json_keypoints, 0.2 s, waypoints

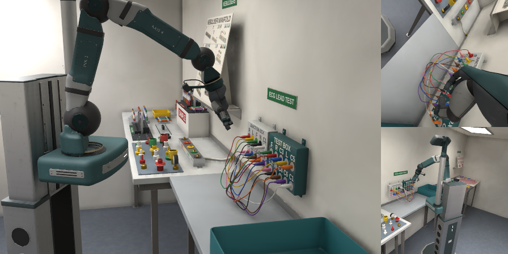R 503 135 295, 45 -46 -76, 5 86 -50, 11, tips 17 28 106, 17 66 108, 6 43 74. Base. Camera 652 -1091 575, -21 95 -22, 98 22 0
{"arm": {"points": [448.5, 190.4, 386.3, 502.3, 121.1, 302.9, 503.9, 148.0, 287.4], "thumb": [17.4, 28.3, 106.5], "index": [17.5, 65.5, 107.8], "middle": [6.4, 43.4, 73.8]}, "base": [0.0, 0.0, 0.000]}

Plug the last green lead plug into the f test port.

{"arm": {"points": [432.1, 180.3, 393.0, 479.9, 110.2, 306.8, 484.9, 137.7, 292.8], "thumb": [17.3, 28.0, 106.2], "index": [17.5, 65.3, 107.8], "middle": [6.4, 43.5, 74.0]}}
